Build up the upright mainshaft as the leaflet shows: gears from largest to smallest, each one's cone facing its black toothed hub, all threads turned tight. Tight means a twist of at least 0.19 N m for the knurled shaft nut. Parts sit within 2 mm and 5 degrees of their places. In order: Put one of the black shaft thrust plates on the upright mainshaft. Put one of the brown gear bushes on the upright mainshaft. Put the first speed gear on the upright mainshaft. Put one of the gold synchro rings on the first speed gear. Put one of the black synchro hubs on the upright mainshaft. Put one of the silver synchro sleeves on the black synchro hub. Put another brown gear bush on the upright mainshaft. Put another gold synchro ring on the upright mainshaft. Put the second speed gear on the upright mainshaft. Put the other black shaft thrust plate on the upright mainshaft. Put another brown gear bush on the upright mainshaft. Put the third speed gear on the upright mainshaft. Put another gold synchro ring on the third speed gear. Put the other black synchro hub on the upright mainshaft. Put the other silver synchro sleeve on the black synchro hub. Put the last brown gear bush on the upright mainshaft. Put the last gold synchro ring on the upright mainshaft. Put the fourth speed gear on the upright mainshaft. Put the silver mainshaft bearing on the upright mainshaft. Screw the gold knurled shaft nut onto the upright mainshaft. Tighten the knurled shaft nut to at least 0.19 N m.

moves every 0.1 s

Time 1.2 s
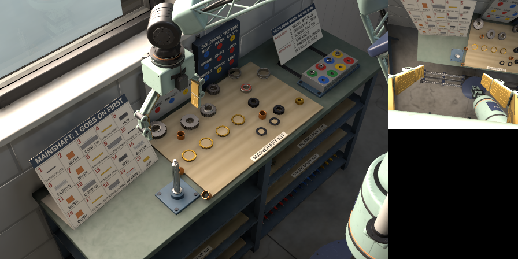C548 R472773499500600500572500569176e580642493

hold
R502496502
R504492503
R503492503
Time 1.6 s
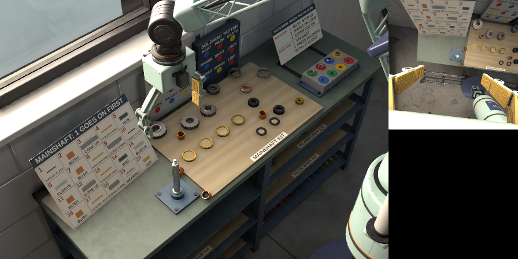C548 R473771500500600500572500569176e581641493

hold
hold
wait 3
R500500500500500500460
R501500500500500500460
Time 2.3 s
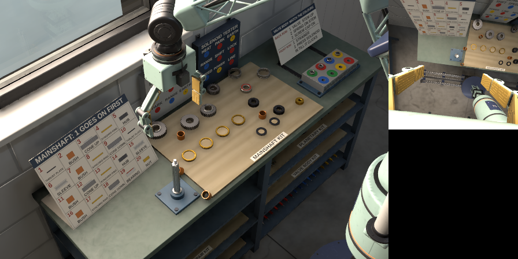C548 R473771500500600500572500569176e582641493

R500500500500500500460
hold
R500500500500500500460
R500500500500500500460
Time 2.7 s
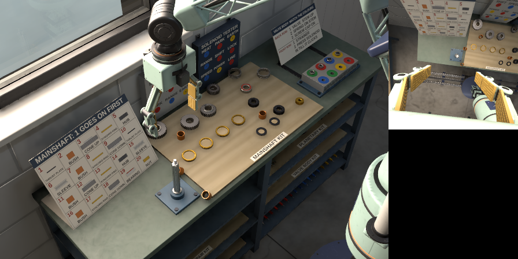C548 R473771500500600500572500569136e582641493

R500500500500500500460
R500500500500500500460
R500500500500500500460
R500500500500500500467
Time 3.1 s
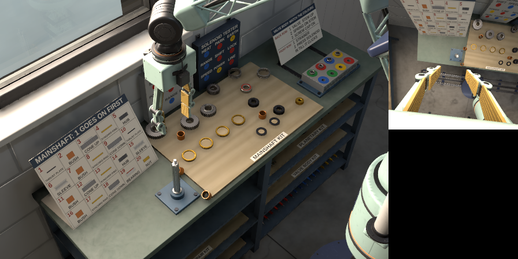C548 R473771500500600500572500569078e582641493

R500500500
hold
hold
hold
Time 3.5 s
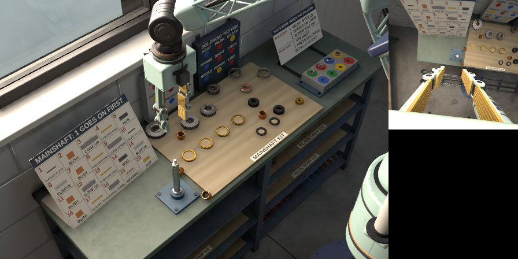C548 R473771500500600500572500569060e582641493

hold
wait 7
R504508506
R509517512
R516529520
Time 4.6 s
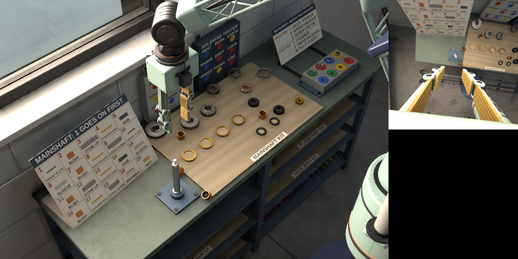C548 R475776503500600500572500569060e582641494

R521535525
R525541528
R525542530
R526541530
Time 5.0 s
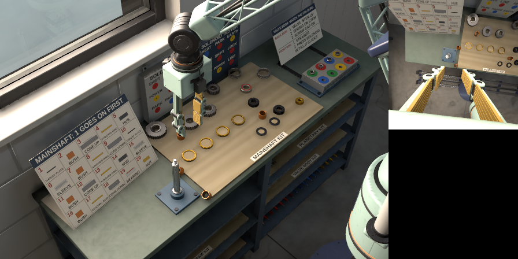C548 R485793515500600499572501569060e582642499

R527540531
R528539532
R529538532
R530537533
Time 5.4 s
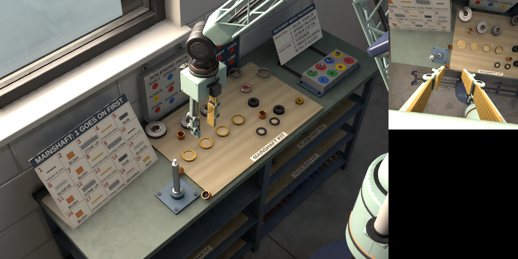C548 R496809528500600499572501569060e580643506

R532536533
R532535534
R532533534
R533532534
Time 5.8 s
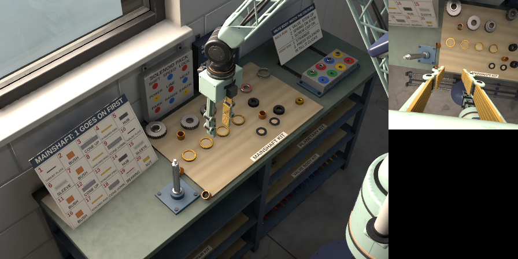C548 R510823542499600499572501569060e579645516

R534532534
R535531534
R534531535
R534531535
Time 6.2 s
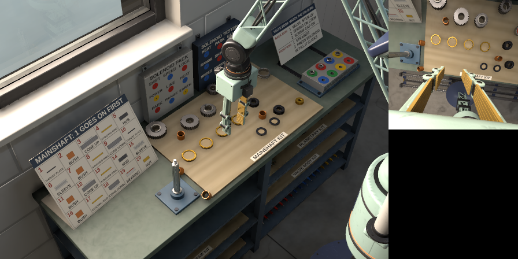C548 R523836556499600498572502569060e577649528

R534532535
R535531535
R534531535
R534531535
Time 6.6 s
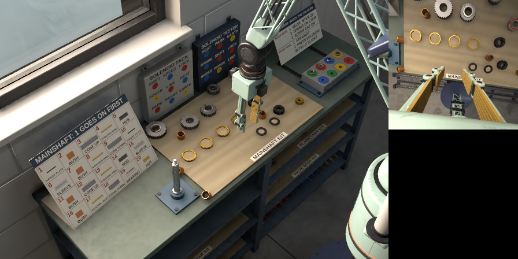C548 R538849571499600498572502569060e576655543

R534532535
R533533533
R530532530
R522528523
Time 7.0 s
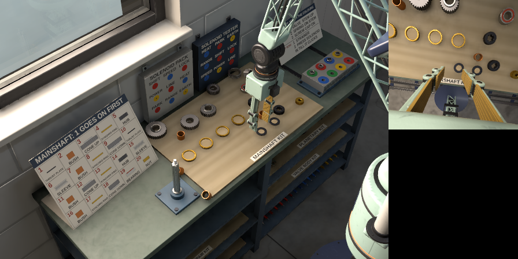C548 R550862584499600498572502569060e576664560

R514523515
R506515507
R502510503
R500504501
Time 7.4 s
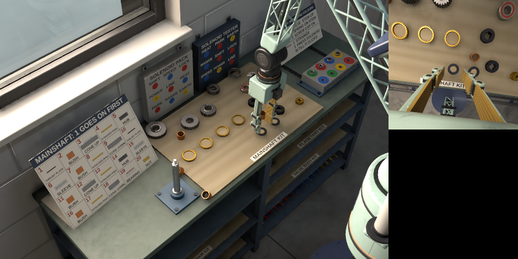C548 R553868587500600499572501569060e574669567

hold
hold
R499506501
R499513501
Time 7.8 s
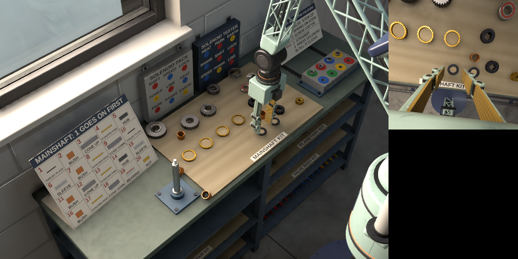C548 R553870587500600500572500569060e573670567

R500517501
R500516501
R500512501
R500509500
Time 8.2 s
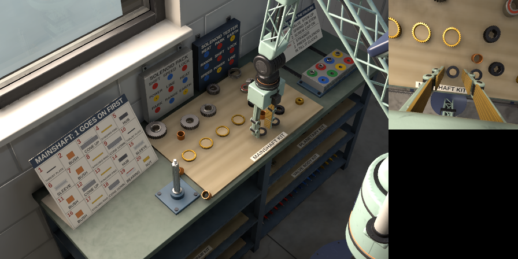C548 R553876587500600500572500569060e570675571

hold
hold
hold
R500500500500500500476
hold
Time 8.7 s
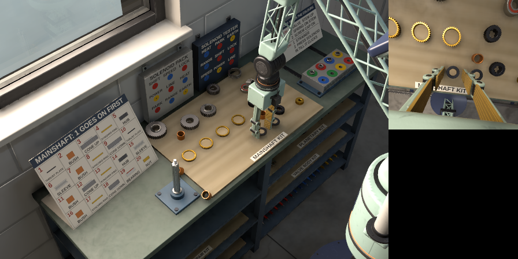C548 R553876587500600500572500569060e569676571

hold
hold
hold
hold
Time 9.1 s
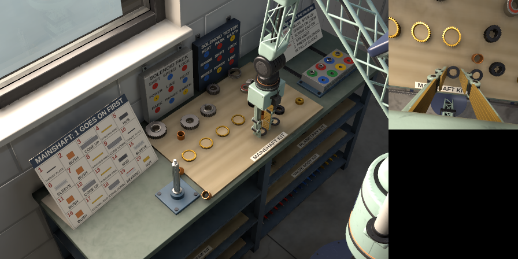C548 R553876587500600500572500569043e569676571

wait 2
R499490500500500500490
R498480498
R490468491
R481465482
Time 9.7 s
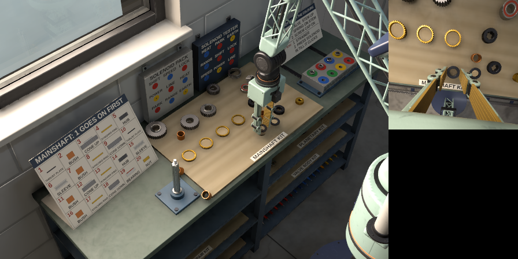C548 R551869586499600500572500569042e572670566

R471466473
R464472468
R461477466
R461477465
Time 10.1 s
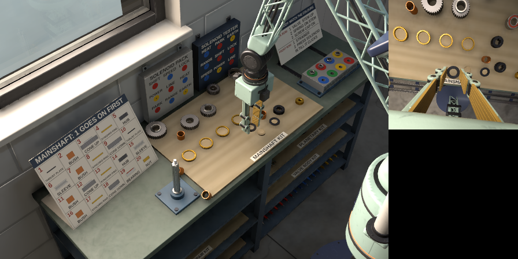C548 R538857574501600501572498569042e570661549

R461476465
R461476464
R462477464
R461476465
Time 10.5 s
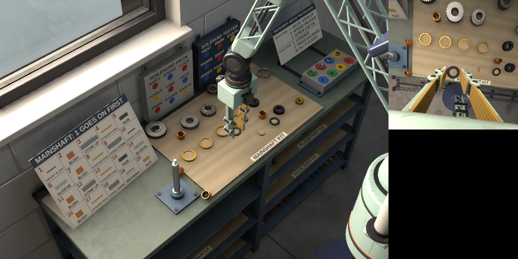C548 R522847559501600502572498569042e568657534

R461477465
R461476465
R461477465
R461476464
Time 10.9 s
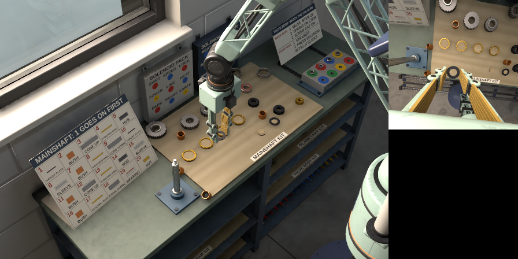C548 R507837545501600501572498569042e567654521

R461477464
R461477465
R461477465
R461478465
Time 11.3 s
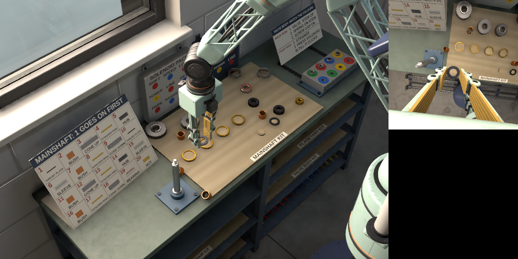C548 R491827531501600501572498569042e565653511

R460482464
R460489465
R465501469
R473510476
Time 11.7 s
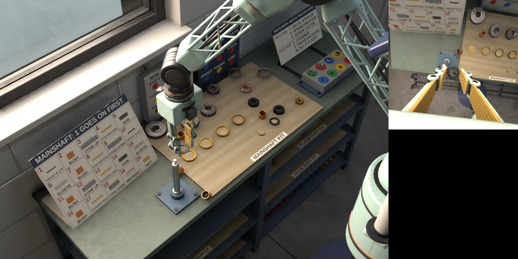C548 R476822516502600501572498569042e559656503

R482513485
R489511491
R494508495
R497506497
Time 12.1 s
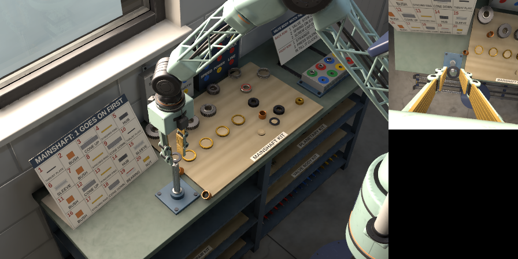C548 R471826512501600500572499569042e554659501

hold
hold
hold
hold
R500501500
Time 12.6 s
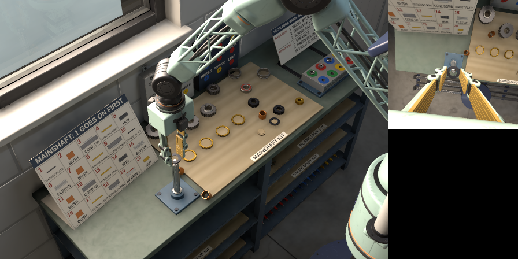C548 R470827511500600500572500569042e554660501

hold
hold
hold
R500507500
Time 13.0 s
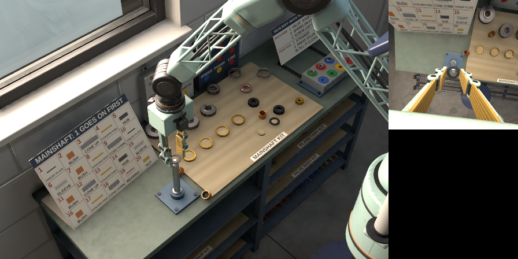C548 R470827511500600500572500569042e554660501

R501515501
R501517501
R500512500
R500506500
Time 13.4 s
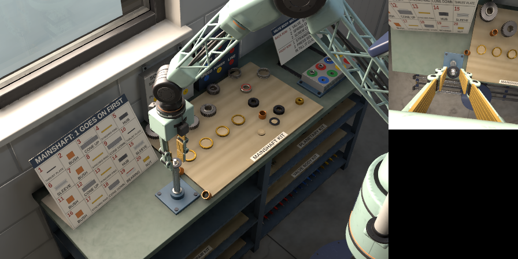C548 R470833511500600500572500569042e551662501

R500505500
R500504500
R500503500
R500503500
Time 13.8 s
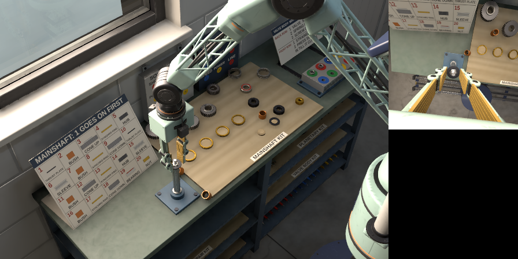C548 R470835512500600500572500569042e550663501

hold
R500500500
hold
R500501500
R500509500
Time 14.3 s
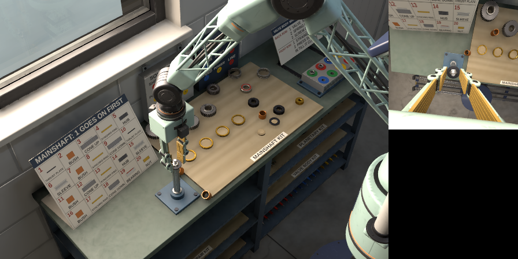C548 R470835512500600500572500569042e549663502

R500518500
R500530500
R500538500
R500543500
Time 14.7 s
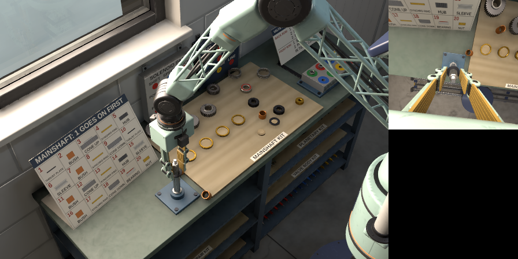C548 R470848512501600500572499569042e543669502

R500543500
R500542500
R500540500
R500533500
